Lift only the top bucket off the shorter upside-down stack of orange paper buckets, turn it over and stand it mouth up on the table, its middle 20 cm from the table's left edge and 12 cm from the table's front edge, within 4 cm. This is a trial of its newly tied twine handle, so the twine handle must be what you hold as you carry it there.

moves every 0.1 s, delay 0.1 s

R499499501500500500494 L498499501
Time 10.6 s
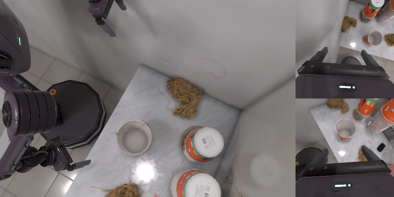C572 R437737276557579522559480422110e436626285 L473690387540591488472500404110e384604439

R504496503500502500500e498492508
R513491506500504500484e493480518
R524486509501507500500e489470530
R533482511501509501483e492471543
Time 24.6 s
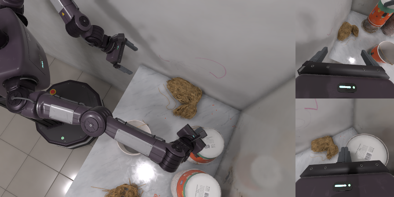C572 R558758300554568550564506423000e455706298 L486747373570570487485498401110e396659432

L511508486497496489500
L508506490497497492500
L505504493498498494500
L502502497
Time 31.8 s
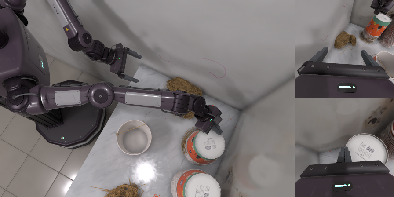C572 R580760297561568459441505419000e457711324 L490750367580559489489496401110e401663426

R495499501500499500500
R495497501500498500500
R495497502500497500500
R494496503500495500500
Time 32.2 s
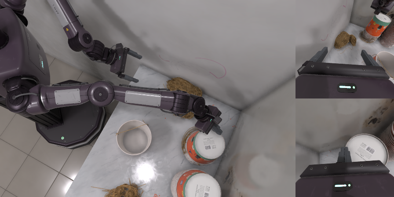C572 R579760297562568461443505418000e457709327 L491750367580559489489496401110e401663426

R492495504500492500500
R491494505500490500500
R491496505500489500500
R491497504500488500500
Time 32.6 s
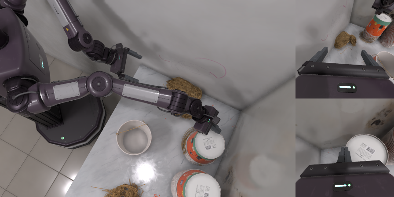C572 R577759299567568469454505411000e455706336 L490750368580559489489496401110e401663426

R491497503500487500500
R490498504500485500500
R489498504500485500500
R489498504500485500500
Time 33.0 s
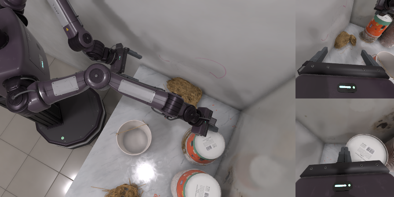C572 R574758300572568485474506404000e454704340 L490750367580559489489496401110e401663426

R489499503500484500500
R490499502500484501500
R490499501500485501500
R490498501500486500500
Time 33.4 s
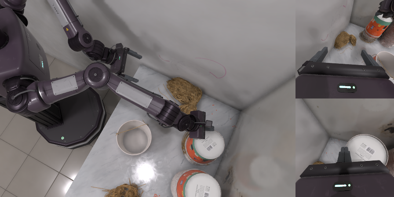C572 R570758301573568503498506400000e454704337 L490750367580559489489496401110e401663426

R491498501499488500500
R492498501499490500500
R494499501500493500500
R496499501
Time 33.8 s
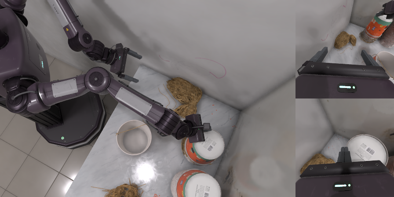C572 R567758301572568515515505401000e455704333 L490750367580559489489496401110e401663426

hold
R498498501500500500500
hold
R498498500
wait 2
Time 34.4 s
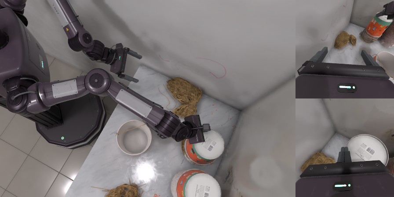C572 R567758301571568516517505402000e455704333 L490750367580559489489496401110e401663426

hold
R500498501500503500500
R502499501500506500500
R503499501499509500500
R505499501499512500500
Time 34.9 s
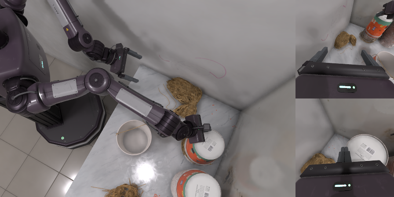C572 R568758301572568512511506401000e455704335 L490750367580559489489496401110e401663426

R506498501500514499500
R506498500500515499500
R506498498500516500500
R507498499500516500500
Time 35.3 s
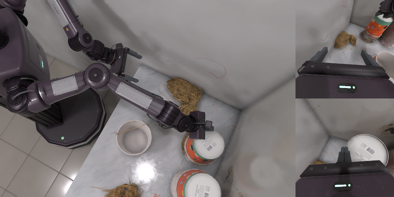C572 R572758301573568495489506401000e454704339 L490750368580559489489496401110e401663426

R507499498499516500500
R506499497499516500500
R506499497500515500500
R505498497500515499500
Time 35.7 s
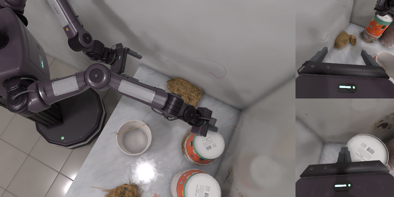C572 R576759300569568477464505407000e455706337 L490750367580559489489496401110e401663426

R504498496500514499500
R503498497500511500500
R501499498500509500500
R500498499500507499500
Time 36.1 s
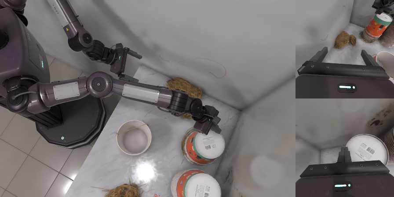C572 R578758298564568464447505416000e457708328 L490750367580559489489496401110e401663426

R498498500
hold
R496498501500500500500
hold
